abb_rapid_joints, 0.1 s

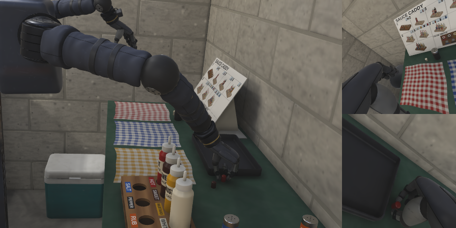R joints 84 42 -122 84 -139 46 -85, 622 -297 17, 0 0 -100, 94 -33 0, 6, tips 15 32 124, 15 63 125, 6 43 75, -10 40 66, -21 39 60. L joints 59 88 -44 132 67 -85 63, 430 375 302, 0 0 -100, -94 -34 0, 96, tips 15 12 123, 21 -106 124, 4 -106 125, -13 -107 122, -28 -104 102. Torso joints 791. Base. Camera 33 -1267 605, 35 88 -33, 94 -34 9
T_ROB_R: MoveAbsJ [84.3,42.2,-122.1,84.0,-138.9,46.0,-85.4], vmax, fine, tool0;
T_ROB_R: g_MoveTo 6.1;
T_ROB_R: Set_thumb [15.0,31.9,124.3];
T_ROB_R: Set_index [15.4,62.7,125.3];
T_ROB_R: Set_middle [6.2,43.3,74.5];
T_ROB_R: Set_ring [-9.9,40.2,65.9];
T_ROB_R: Set_little [-21.4,39.2,60.0];
T_ROB_L: MoveAbsJ [59.4,88.2,-44.3,132.5,66.6,-84.7,62.8], vmax, fine, tool0;
T_ROB_L: g_MoveTo 96.0;
T_ROB_L: Set_thumb [15.1,12.0,123.1];
T_ROB_L: Set_index [21.1,-105.7,124.2];
T_ROB_L: Set_middle [4.0,-106.2,125.3];
T_ROB_L: Set_ring [-12.5,-106.9,121.5];
T_ROB_L: Set_little [-28.1,-104.4,102.2];
Set_torso [791.0];
Set_base [0.0,0.0,0.0];

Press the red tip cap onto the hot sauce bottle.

T_ROB_R: g_MoveTo 1.1;
T_ROB_R: Set_thumb [15.0,35.9,124.3];
T_ROB_R: Set_index [15.4,58.7,125.3];
T_ROB_R: Set_middle [6.2,43.3,74.6];
T_ROB_R: Set_ring [-10.0,40.3,65.6];
T_ROB_R: Set_little [-21.2,39.2,60.1];
